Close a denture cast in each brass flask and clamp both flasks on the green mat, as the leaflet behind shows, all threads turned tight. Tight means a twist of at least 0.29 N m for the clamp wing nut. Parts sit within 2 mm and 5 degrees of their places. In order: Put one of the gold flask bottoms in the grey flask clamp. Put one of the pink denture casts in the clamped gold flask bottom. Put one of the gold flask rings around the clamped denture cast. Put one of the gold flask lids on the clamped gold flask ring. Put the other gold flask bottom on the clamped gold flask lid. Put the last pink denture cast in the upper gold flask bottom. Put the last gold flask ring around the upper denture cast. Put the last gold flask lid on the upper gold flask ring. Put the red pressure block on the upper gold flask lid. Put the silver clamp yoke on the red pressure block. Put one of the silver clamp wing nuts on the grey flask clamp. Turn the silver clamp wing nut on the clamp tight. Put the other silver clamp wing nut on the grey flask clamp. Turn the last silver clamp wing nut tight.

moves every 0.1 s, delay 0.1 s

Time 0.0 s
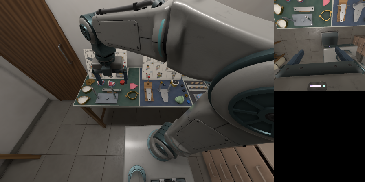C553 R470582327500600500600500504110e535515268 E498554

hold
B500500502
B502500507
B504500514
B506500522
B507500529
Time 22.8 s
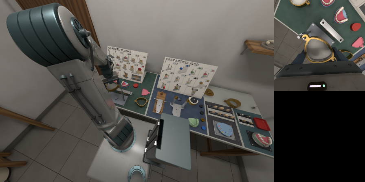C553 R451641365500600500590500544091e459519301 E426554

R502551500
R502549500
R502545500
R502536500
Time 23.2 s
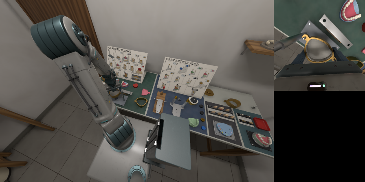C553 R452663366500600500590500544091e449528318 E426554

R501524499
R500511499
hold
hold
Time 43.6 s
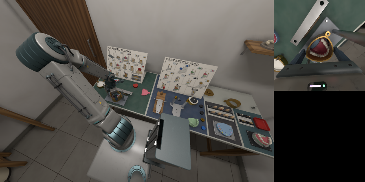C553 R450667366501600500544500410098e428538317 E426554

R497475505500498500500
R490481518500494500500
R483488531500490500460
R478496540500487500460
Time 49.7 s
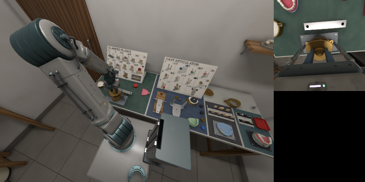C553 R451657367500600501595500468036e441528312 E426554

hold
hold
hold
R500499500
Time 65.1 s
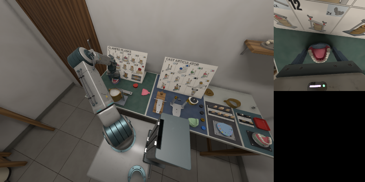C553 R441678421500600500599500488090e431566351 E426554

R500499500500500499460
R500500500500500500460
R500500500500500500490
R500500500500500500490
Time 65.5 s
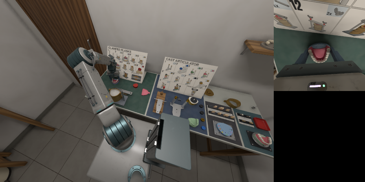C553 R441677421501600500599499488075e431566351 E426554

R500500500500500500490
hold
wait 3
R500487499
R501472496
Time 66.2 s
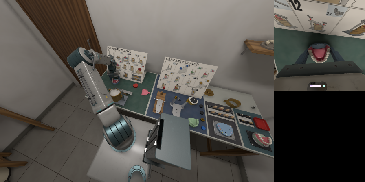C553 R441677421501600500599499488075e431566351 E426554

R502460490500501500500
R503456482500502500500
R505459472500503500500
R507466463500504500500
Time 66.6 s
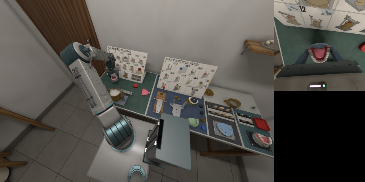C553 R442663417500600500599500487075e432555343 E426554

R508473457499505500500
R509478455499506500500
R509480453499506500500
R509481452500505500500e508472460
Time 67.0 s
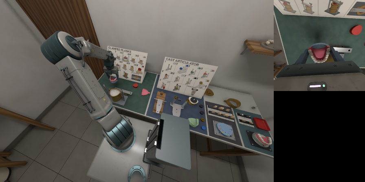C553 R445650399500600500598500479075e435540328 E426554

R509481453500505500500e511474459
R508484454499506499500e516475461
R508496456499506499500e516481470
R507511461499504500500e510489481
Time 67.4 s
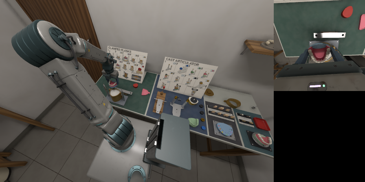C553 R449642379500600500596500471075e440528311 E426554

R505521476500503500500
R502523491
R500515498
R500505500
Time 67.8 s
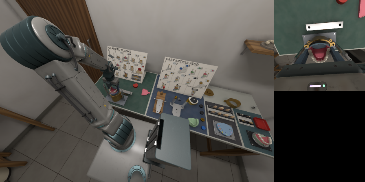C553 R451649368500600500594500467075e442526308 E426554

hold
hold
hold
hold
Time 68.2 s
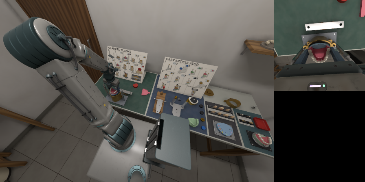C553 R451651368501600500594500467075e441527309 E426554

hold
R500501501499500500500
R501502502499499500500
R501503501
R500503500
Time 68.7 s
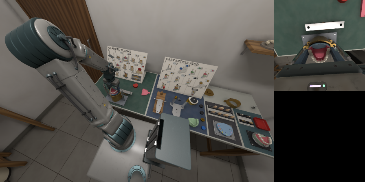C553 R451651369501600500594499467075e441527310 E426554

R500504499
R500504500
R500504500
R500504500
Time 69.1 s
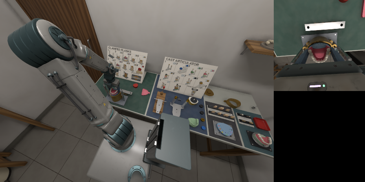C553 R451653368501600499595499468075e440528311 E426554

R500505500
R500505500
hold
hold
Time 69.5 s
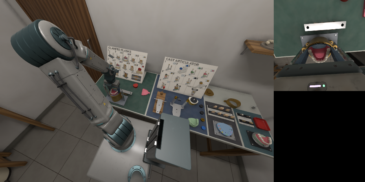C553 R451655369501600500595499468075e440529313 E426554

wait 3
R500502500500500500510
R500502500500500500506
hold
hold
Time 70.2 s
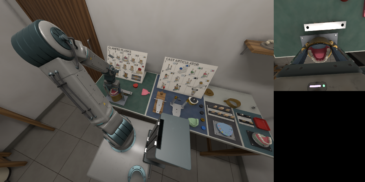C553 R451655369501600500595499468081e439529313 E426554

hold
hold
R500487500
R500472500
R501460500
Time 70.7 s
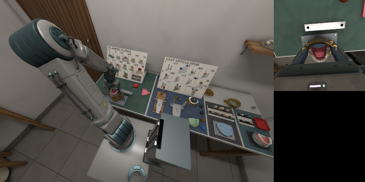C553 R452652368501600500595499468081e440528311 E426554

R504456500
R517460502
R531469504499499500500
R542484506
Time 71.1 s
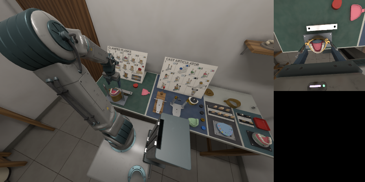C553 R456634369500600500595500468081e450521301 E426554

R548497507500499500500
R549504506500498500500
R550505506
R550505507500499500500
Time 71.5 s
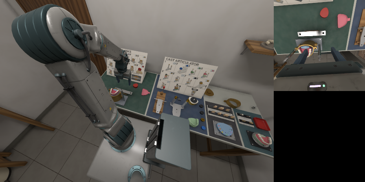C553 R477633372500600499595500470081e457520304 E426554

R550505507501499500500
R550504507501498499500
R550504506500498499500
R550504506
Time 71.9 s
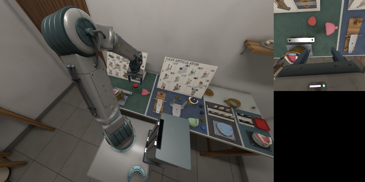C553 R499635375500600500596500472081e460523314 E426554

R550504507500499500500
R550504507501498500500e516512528
R550504507
R550504507500499499500
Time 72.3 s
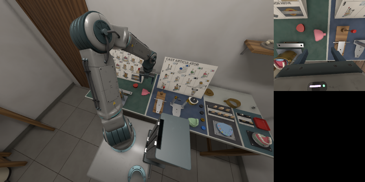C553 R520637378500600500597500475081e467527326 E426554

R550504506500498499500
R550504506
R550504506501499500500
R549504507501499500500
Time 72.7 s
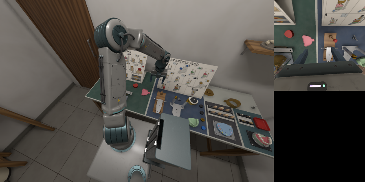C553 R542638380500600499597500477081e478534337 E426554

R548504506500498500500
R540503505
R529503504
R515501502
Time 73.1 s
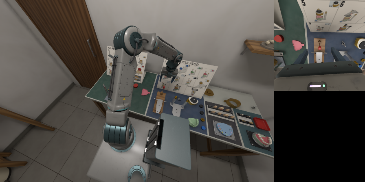C553 R561640383500600499598500479081e491542344 E426554

hold
hold
hold
hold
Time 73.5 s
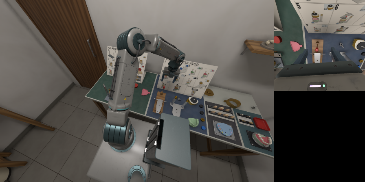C553 R563640383500600499598500479081e494543345 E426554

B495500500
B485500500
B474500500
B465500500
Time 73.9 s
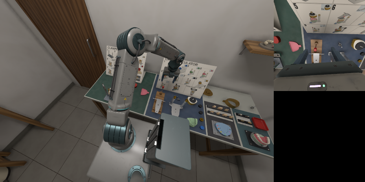C553 R563640383500600499598500479081e493543345 E426554

B456500500
B448500500
B441500500
B437500500
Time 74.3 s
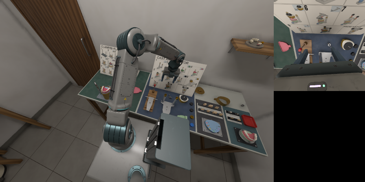C553 R563640383500600499598500478081e491543346 E426554

B434500500
B432500500
B431500500
B433500500
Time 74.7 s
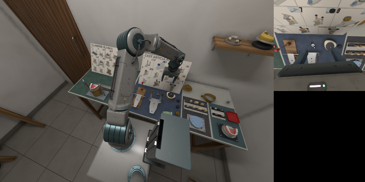C553 R563640383500600499598500478081e490543346 E426554

B437500500
B442500501
B449500501
B456500500
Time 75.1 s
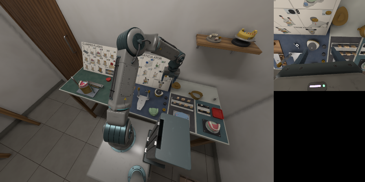C553 R563640383500600500598500479081e491543346 E426554

B465500500
B475500500
B485500500
hold
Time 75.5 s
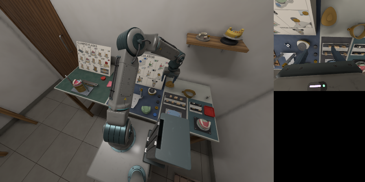C553 R563640383500600500598500479081e493543346 E426554

hold
hold
hold
hold
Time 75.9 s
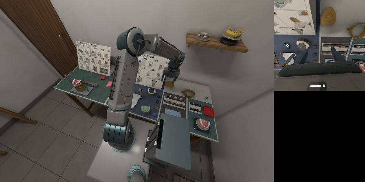C553 R563640383500600499598500479081e494543345 E426554

R500487500
R499472500500500500529
R500459499
R501452499
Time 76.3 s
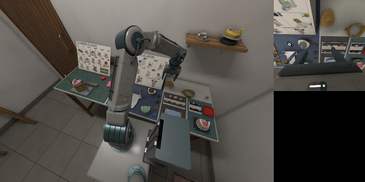C553 R563633383500600500598500478098e493541343 E426554

R502449499
R505449497
R513453493
R522462489
